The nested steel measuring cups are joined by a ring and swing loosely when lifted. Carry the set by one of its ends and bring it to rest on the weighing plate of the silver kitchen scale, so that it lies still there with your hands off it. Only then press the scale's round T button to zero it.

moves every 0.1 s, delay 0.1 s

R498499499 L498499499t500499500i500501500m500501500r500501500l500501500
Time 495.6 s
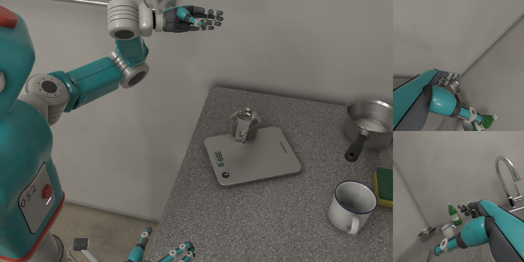C543 R490630327553503585583476449064t510492581i514569582m503570583r492570580l481569568e416668300 L507587417590500455456482412063t510508581i514431582m503430583r492430580l481431568e458629441

L499505500498500501500t500488501i500512501m500512500r500512500l500509504
L499513502496500502500t500486501i500513501r500512500
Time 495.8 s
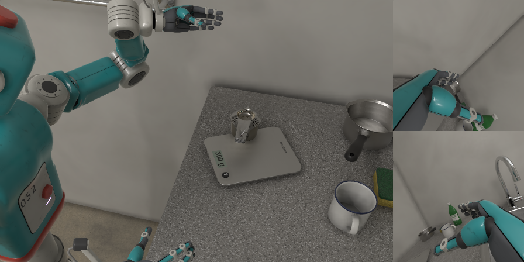C543 R490630327553503585583476449064t510492581i514569582m503570583r492570580l481569568e416668300 L507588418590500456456481412063t510506582i514432582m503431583r492431580l482433568e458629441

R499500500 L500523505493499504500t500488500i500511500m500512500r500511500l500509503
L501532506490499506500t500494500i500502500m500501500
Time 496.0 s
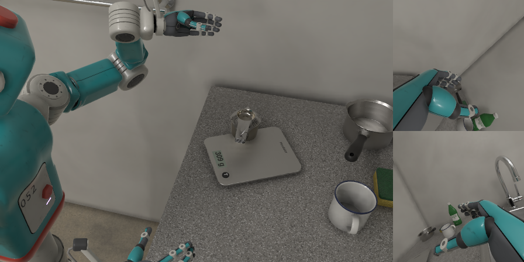C543 R490630327553503585583476449064t510492581i514569582m503570583r492570580l481569568e416668300 L507591418590500456457477413044t510496583i514442583m503441583r492441580l481439571e457631442

L502539507487499508500t502475495i500512499m500507499r500504500l500504501
L502545509485499509500t500489499i500504500m500503500
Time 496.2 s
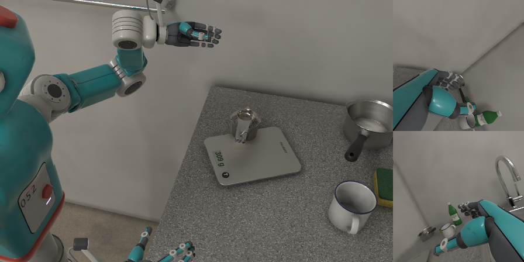C543 R490630327553503585583476449064t510492581i514569582m503570583r492570580l481569568e416668300 L508599420590501456459468415038t510492582i514444583m503443583r492444580l481443572e456636441

L502549510484499510500t502477492i500515497m500511498
L502550510484499510500t499513501i500496500m500500501
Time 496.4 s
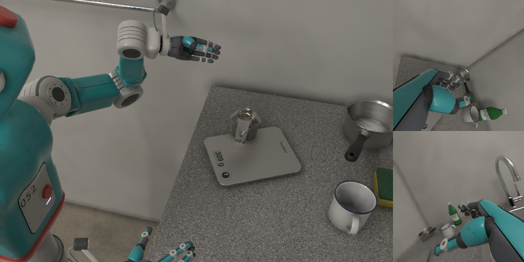C543 R490630327553503585583476449064t510492581i514569582m503570583r492570580l481569568e416668300 L509609422590502457462456419020t511479581i514451583m503447582r492446580l481444572e454644440

L503549509484499510500m500498500e483532486
L503549508484498510500t499517503e482528487
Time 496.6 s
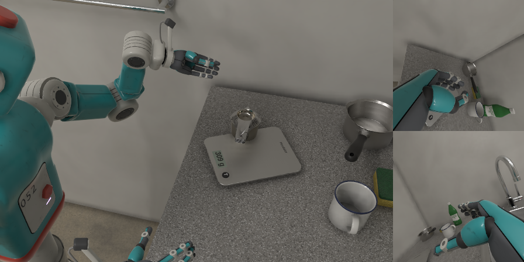C543 R490630327553503585583476449064t510492581i514569582m503570583r492570580l481569568e416668300 L510622425590504457467441426026t510485581i514450583m503448583r492446580l481445573e448655435

L504550508484498510500m500498500e482525486
L504550508485499510500
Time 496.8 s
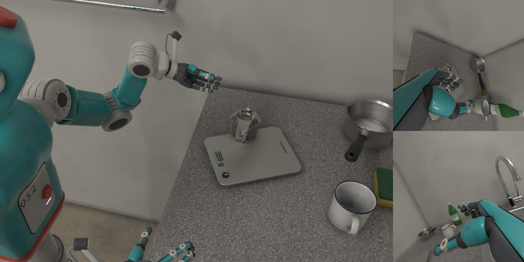C543 R490630327553503585583476450064t510492581i514569582m503570583r492570580l481569568e416668300 L511630426590505458472433431033t510490582i514447583m503447582r492446580l481445573e446658434

L504548507485499509500
L505545506485499509500
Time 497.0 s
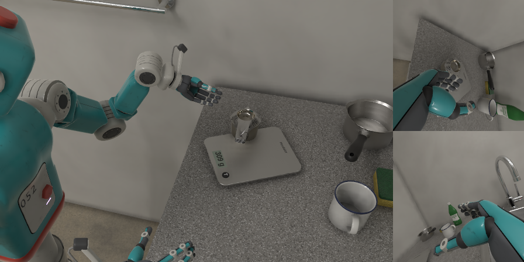C543 R490630327553503585583476449064t510492581i514569582m503570583r492570580l481569568e416668300 L512641428590507458477424439035t510491582i514447583m503447583r492446580l481445573e442663431

L505541505486499508500
L505537504488499508500
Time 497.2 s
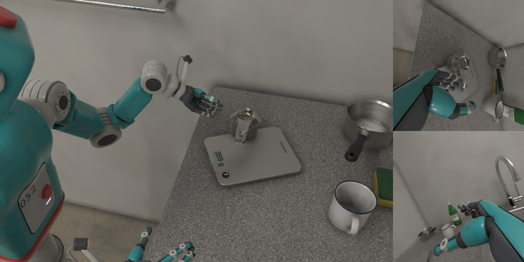C543 R490630327553503585583476449064t510492581i514569582m503570583r492570580l481569568e416668300 L513652429590508457484415450035t510491582i514447583m503446583r492446580l481445573e439667426

L504531503491499506500
L504526501493500505500
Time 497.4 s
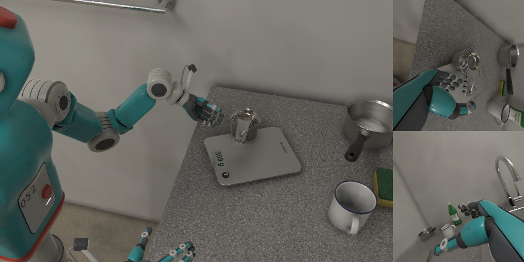C543 R490630327553503585583476449064t510492581i514569582m503570583r492570580l481569568e416668300 L514658430590509457488412455035t510491582i514447583m503446583r492446580l481445573e439668425

L504521500495500503500
L504516500
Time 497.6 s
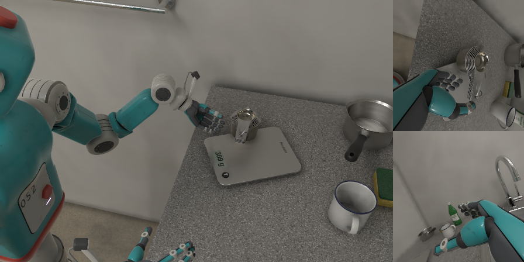C543 R490630327553503585583476449064t510492581i514569582m503570583r492570580l481569568e416668300 L516664430590510457491409460035t510491582i514447583m503446583r492446580l481445573e438669424

L502510499
L500504499
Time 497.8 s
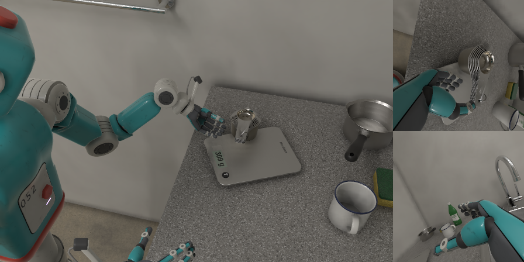C543 R490630327553503585583476449064t510492581i514569582m503570583r492570580l481569568e416668300 L517666430590510457491409460035t510491582i514447583m503446583r492446580l481445573e438669423

hold
hold
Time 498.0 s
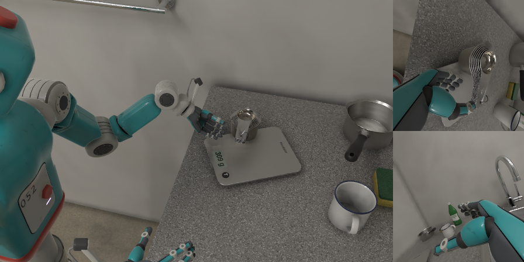C543 R490630327553503585583476449064t510492581i514569582m503570583r492570580l481569568e416668300 L517667430590510457491409460035t510491582i514447583m503446583r492446580l481445573e438670423

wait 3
L498498500
hold
L498498499
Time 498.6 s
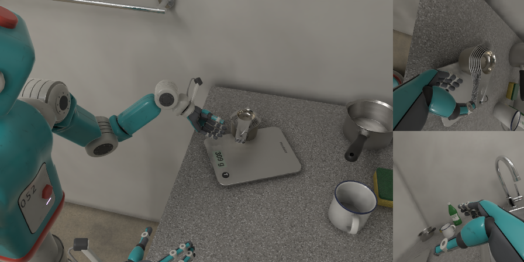C543 R490630327553503585583476449064t510492581i514569582m503570583r492570580l481569568e416668300 L517667430590510457491409460035t510491582i514447583m503446583r492446580l481445573e438669423

hold
hold
L500500499
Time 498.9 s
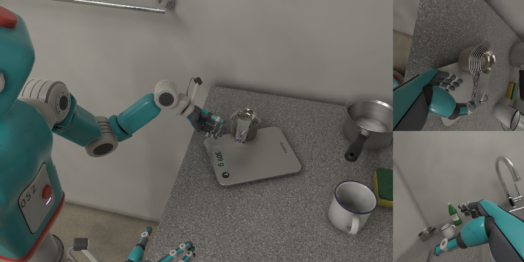C543 R490630327553503585583476449064t510492581i514569582m503570583r492570580l481569568e416668300 L516667430590510457491409460035t510491582i514447583m503446583r492446580l481445573e438669423

L507502496
L514505493
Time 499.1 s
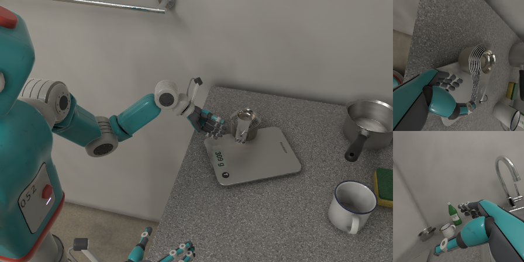C543 R490630327553503585583476449064t510492581i514569582m503570583r492570580l481569568e416668300 L517667430590510457491409460035t510491582i514447583m503446583r492446580l481445573e438669423

L519505492
L521503493500499500500t500499500i500501500m500502500r500504500l500504500e517494498
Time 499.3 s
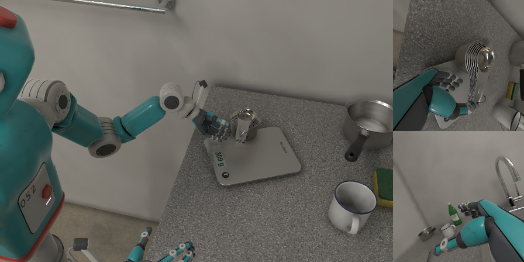C543 R490630327553503585583476449064t510492581i514569582m503570583r492570580l481569568e416668300 L521668428590510457491409460035t510491582i514447583m503446583r492446580l481445573e440669422

L518501494t500492500i500504500
L512499496500500500500t500497500i500503500m500503500
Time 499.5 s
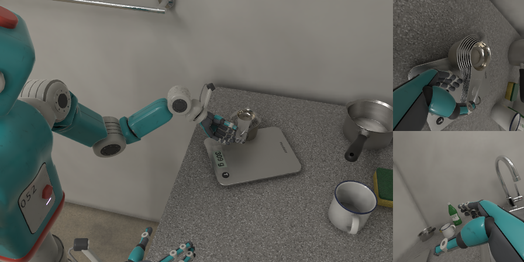C543 R490630327553503585583476449064t510492581i514569582m503570583r492570580l481569568e416668300 L526669427590510458491409460033t510491582i514448583m503447583r492448580l481447573e444668421

L506499497t500492499i500504500
Lt500501500i500501500
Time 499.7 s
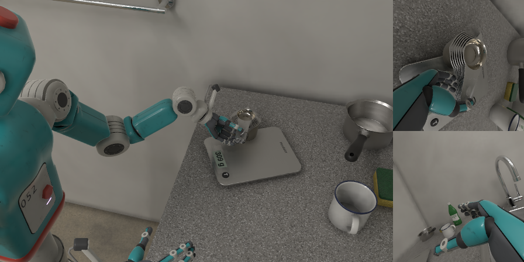C543 R490630327553503585583476449064t510492581i514569582m503570583r492570580l481569568e416669300 L528669426590510457492409460026t510486582i514451583m503449583r492450580l481449573e447667421

hold
L498499500t500497501i500505500m500505500r500505500l501503500
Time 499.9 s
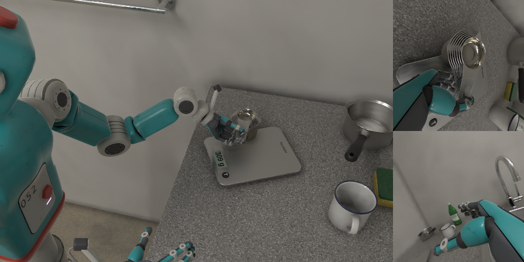C543 R490630327553503585583476449064t510492581i514569582m503570583r492570580l481569568e416669300 L528669426590510457491409460025t510486582i514451583m503450583r492450580l481449573e447667421

Lt500496500
Lt500495500i500506500m500505500r500505500l500503500
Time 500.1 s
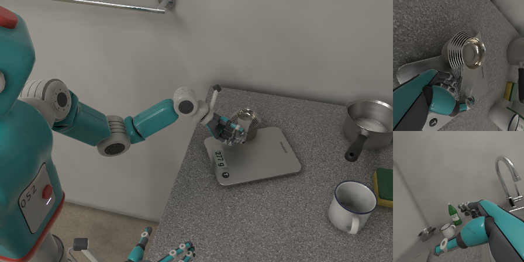C543 R490630327553503585583476449064t510492581i514569582m503570583r492570580l481569568e416669300 L528669426590510457492409460022t510485582i514454583m503452583r492452580l482450573e447667421

Lt500495500i500506500m500505500r500505500l500503500
Lt500501500i500501500m500505500r500505500l500503500
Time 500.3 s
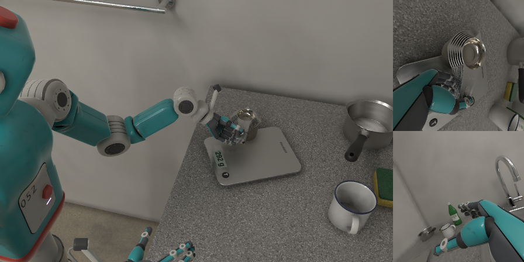C543 R490630327553503585583476449064t510492581i514569582m503570583r492570580l481569568e416669300 L528669426590510457492409460018t510483582i514456583m503455583r492455580l482452573e447667421

Lt500501500m500505500r500505500l500504499
Lm500505500r500505500l500505499
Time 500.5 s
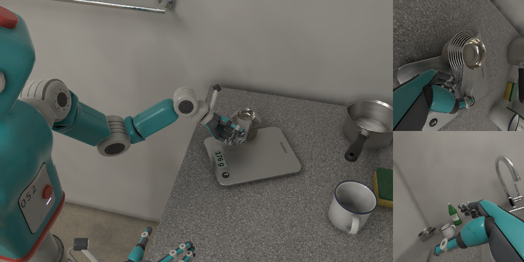C543 R490630327553503585583476449064t510492581i514569582m503570583r492570580l481569568e416669300 L528669426590510457492409460017t510484583i514456584m503459583r492459580l482454573e447667421

Lm500505500r500505500l500505500
Lt500497499i500503499m500501499r500504500l500506500
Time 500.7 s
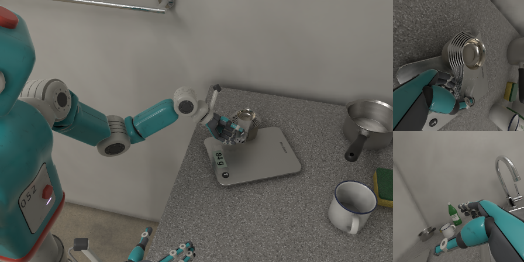C543 R490630327553503585583476449064t510492581i514569582m503570583r492570580l481569568e416669300 L528669426590510457492409460016t510484583i514456583m503461583r492462581l482457572e447667421

Lt500490498i500506499m500502499l500506500
Lt501485496i500508498m500503498
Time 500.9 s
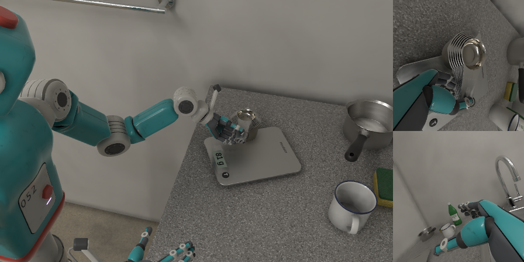C543 R490630327553503585583476449064t510492581i514569582m503570583r492570580l481569568e416669300 L528669426590510457492409460015t510484582i514457583m503461583r492464581l482461572e447667421

Lt501483495i500510497m500504498
Lm500505498
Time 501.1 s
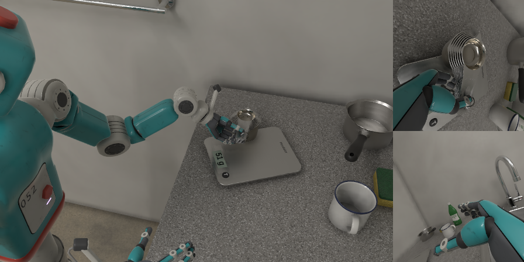C543 R490630327553503585583476449064t510492581i514569582m503570583r492570580l481569568e416669300 L528669426590510457492409460013t510482582i514457583m502461583r492464581l482464572e447667421

Lt501484494i499512496m501506497r500502500l500501500
hold
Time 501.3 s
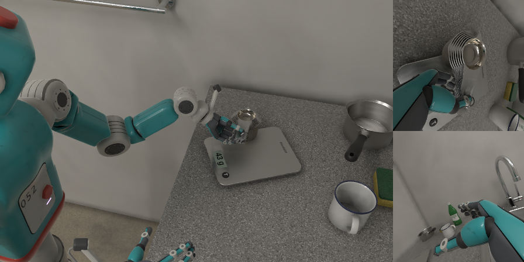C543 R490630327553503585583476449064t510492581i514569582m503570583r492570580l481569568e416669300 L528669426590510457492409460012t511481582i514457583m502461583r492464581l482464572e447667421

Lt500483494m501507497
Lr500503498
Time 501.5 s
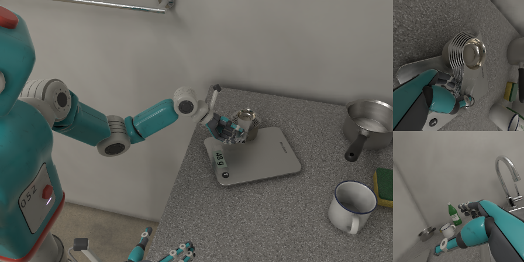C543 R490630327553503585583476449064t510492581i514569582m503570583r492570580l481569568e416669300 L528669426590510457492409460012t511481582i513457583m503461583r492465581l482465572e447667421

hold
L499494499502500499500m500506497
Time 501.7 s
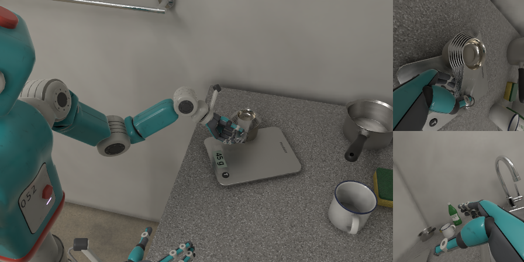C543 R490630327553503585583476449064t510492581i514569582m503570583r492570580l481569568e416669300 L528669426590510457492409460012t511481582i513457583m503462583r491466580l482465572e447667421

L499486499506500498500
L500479498509500497500
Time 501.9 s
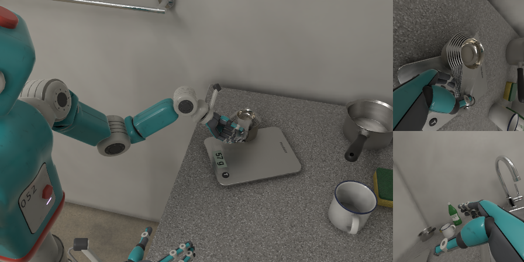C543 R490630327553503585583476449064t510492581i514569582m503570583r492570580l481569568e416669300 L528668426590510457491410458012t512481582i513457583m503462583r491466580l482465572e447667421

L501476495509500497500t498482493i500515495
L502477493507500498500t495481492i501518493m500506497r501501500
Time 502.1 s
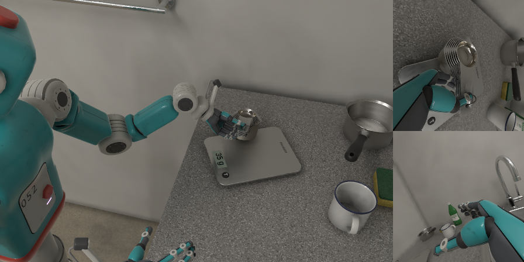C543 R490630327553503585583476449064t510492581i514569582m503570583r492570580l481569568e416669300 L529663426590511458489413452011t515480582i512455583m503462582r491468579l482465572e448666421

L503480492504500499500t493482493m500506498
L502485493t492482493i500516495
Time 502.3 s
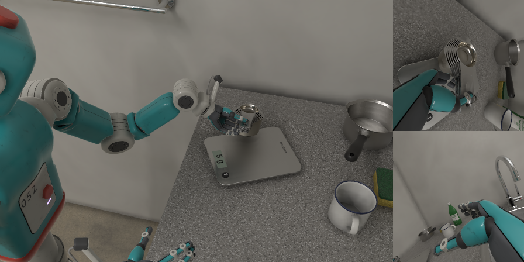C543 R490630327553503585583476449064t510492581i514569582m503570583r492570580l481569568e416669300 L529659424590512459488415449011t515479582i515455584m503462582r492468579l482465572e449665421

L500492496t492481492r500501499
Li497516494r500502499
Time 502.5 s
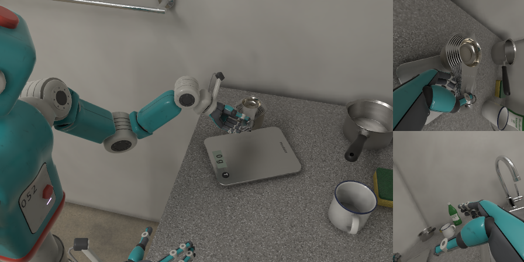C543 R490630327553503585583476449064t510492581i514569582m503570583r492570580l481569568e416669300 L530657423590512459488415449011t514480582i514455584m502462583r492468579l482465572e451664421

hold
Lt492482492i500519493m501506497
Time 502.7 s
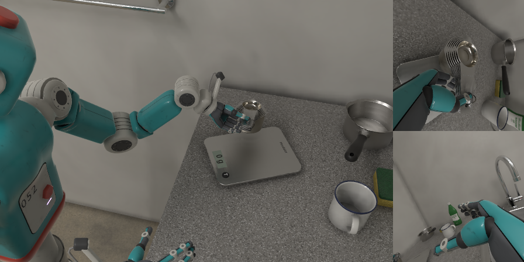C543 R490630327553503585583476449064t510492581i514569582m503570583r492570580l481569568e416669300 L530656423590512459488415449011t514479582i511455583m502462583r492469579l482465572e451664421

L499498499
L499498499501500500500t491482492i503519493
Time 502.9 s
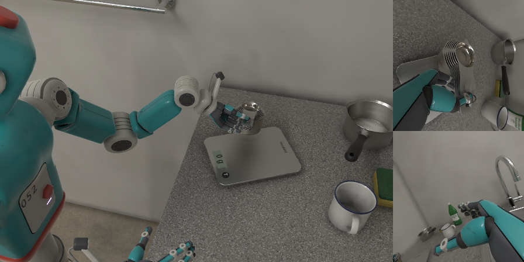C543 R490630327553503585583476449064t510492581i514569582m503570583r492570580l481569568e416669300 L530656423590512459488415449010t514479582i510455583m502462583r492469579l482465572e451664421

L502498494t489483492r500499500
L507497485t490482492i502517494
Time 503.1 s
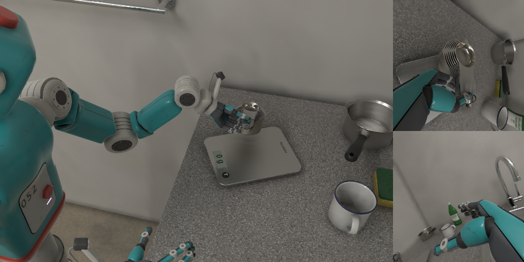C543 R490630327553503585583476449064t510492581i514569582m503570583r492570580l481569568e416669300 L530656423590513459488415448011t514479582i513455583m503462583r492469579l482465572e452664421

L511501478r500502499
L513509476
